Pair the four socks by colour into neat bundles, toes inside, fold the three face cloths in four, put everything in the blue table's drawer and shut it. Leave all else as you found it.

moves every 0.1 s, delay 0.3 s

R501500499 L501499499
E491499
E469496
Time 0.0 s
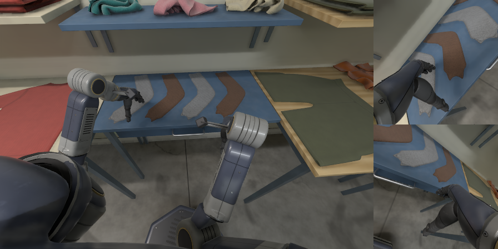C552 R537614323500600500525500597096t515488623i521606624m504606625r487607622l472604602e509616248 L445609357500600500474500403096t515512623i521394624m504394625r487393622l472396602e408612286 E515551

R500499499 E437491
E405486
E378482
E362480
E357480
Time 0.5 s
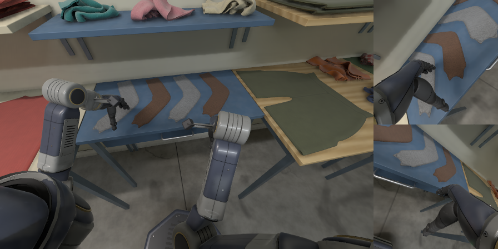C550 R521615327500600500509500600096t515488623i521606624m504606625r487607622l472604602e506617249 L425610346500600500491500400096t515512623i521394624m504394625r487393622l472396602e400613270 E505550

E366481
E386484
E416488
E451493
hold
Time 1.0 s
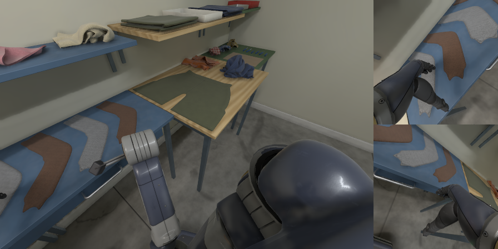C544 R451617315500600500440500580096t515488623i521606624m504606625r487607622l472604602e492619246 L368612264500600500560500420096t515512623i521394624m504394625r487393622l472396602e400615191 E463544

hold
hold
hold
hold
hold
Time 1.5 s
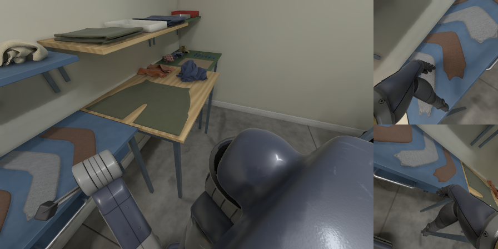C542 R433618301500600500423500564096t515488623i521606624m504606625r487607622l472604602e489620244 L363613233500600500577500436096t515512623i521394624m504394625r487393622l472396602e412616169 E450542

E502500
E513500
E534500
E560500
E587500
E612500
E633500
E650500
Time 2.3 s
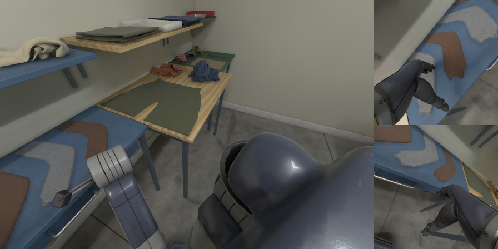C542 R442618309500600500432500573096t515488623i521606624m504606625r487607622l472604602e490620245 L365613249500600500568500427096t515512623i521394624m504394625r487393622l472396602e405616180 E457542

E662500
E669500
E670500
E664500
E654500
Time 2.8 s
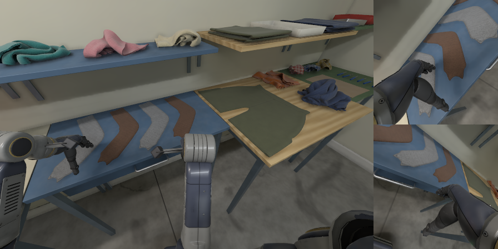C542 R510618328500600500498500600096t515488623i521606624m504606625r487607622l472604602e503620248 L413613335500600500502500400096t515512623i521394624m504394625r487393622l472396602e397616256 E499542

E638500
E617500
E592500
E564500
E536500
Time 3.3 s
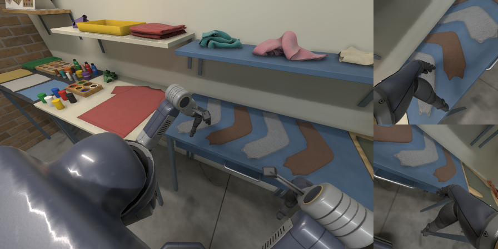C542 R583618284500600500576500565096t515488623i521606624m504606625r487607622l472604602e517620239 L527613365500600500424500435096t515512623i521394624m504394625r487393622l472396602e456616327 E550542

hold
hold
hold
hold
hold
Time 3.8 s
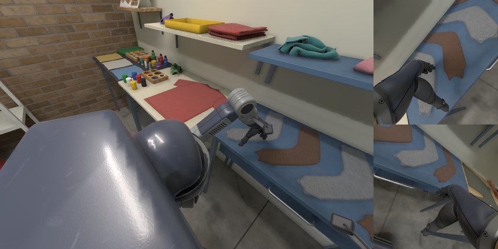C542 R597618253500600500594500535096t515488623i521606624m504606625r487607622l472604602e520620233 L572613348500600500406500465096t515512623i521394624m504394625r487393622l472396602e492616337 E570542

hold
E498500
E481498
E452494
E418490
E390487
E373486
E371485
